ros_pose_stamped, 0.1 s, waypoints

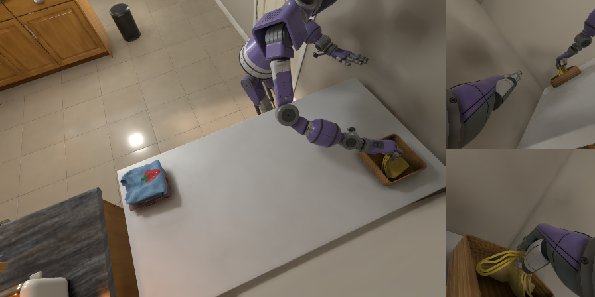R 672 -248 887, 65 21 -73, 70 21 69, 5, tips 16 39 123, 23 59 126, 4 59 127, -12 52 122. L 346 182 876, 69 -26 -67, -63 24 -74, 29, tips 55 -104 74, 27 -144 97, 4 -153 102, -17 -145 97. Base. Camera 339 -979 1833, -32 35 -88, 84 53 -9
right_pose: {position: {x: 0.6723, y: -0.2485, z: 0.8869}, orientation: {x: 0.553, y: 0.747, z: 0.300, w: 0.216}}
right_gripper: {position: 0.0048}
right_thumb: {thumb_x: 0.0160, thumb_y: 0.0393, thumb_z: 0.1234}
right_index: {index_x: 0.0225, index_y: 0.0591, index_z: 0.1262}
right_middle: {middle_x: 0.0042, middle_y: 0.0592, middle_z: 0.1265}
right_ring: {ring_x: -0.0122, ring_y: 0.0516, ring_z: 0.1220}
left_pose: {position: {x: 0.3457, y: 0.1819, z: 0.8763}, orientation: {x: -0.519, y: 0.752, z: -0.332, w: 0.232}}
left_gripper: {position: 0.0294}
left_thumb: {thumb_x: 0.0552, thumb_y: -0.1040, thumb_z: 0.0743}
left_index: {index_x: 0.0267, index_y: -0.1437, index_z: 0.0969}
left_middle: {middle_x: 0.0038, middle_y: -0.1532, middle_z: 0.1021}
left_ring: {ring_x: -0.0173, ring_y: -0.1450, ring_z: 0.0970}
base: {forward: 0.0000, left: 0.0000, turn_left: 0.000}

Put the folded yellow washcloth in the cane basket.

right_pose: {position: {x: 0.6736, y: -0.2481, z: 0.8871}, orientation: {x: 0.560, y: 0.744, z: 0.295, w: 0.215}}
right_gripper: {position: 0.0000}
right_thumb: {thumb_x: 0.0186, thumb_y: 0.0649, thumb_z: 0.1115}
right_index: {index_x: 0.0201, index_y: 0.0405, index_z: 0.1184}
right_middle: {middle_x: 0.0040, middle_y: 0.0496, middle_z: 0.1209}
right_ring: {ring_x: -0.0121, ring_y: 0.0514, ring_z: 0.1219}
left_pose: {position: {x: 0.3459, y: 0.1815, z: 0.8767}, orientation: {x: -0.519, y: 0.752, z: -0.332, w: 0.232}}
left_gripper: {position: 0.0293}
left_thumb: {thumb_x: 0.0551, thumb_y: -0.1040, thumb_z: 0.0742}
left_index: {index_x: 0.0270, index_y: -0.1432, index_z: 0.0973}
left_middle: {middle_x: 0.0045, middle_y: -0.1523, middle_z: 0.1035}
left_ring: {ring_x: -0.0178, ring_y: -0.1443, ring_z: 0.0978}
base: {forward: -0.0001, left: 0.0001, turn_left: 0.000}
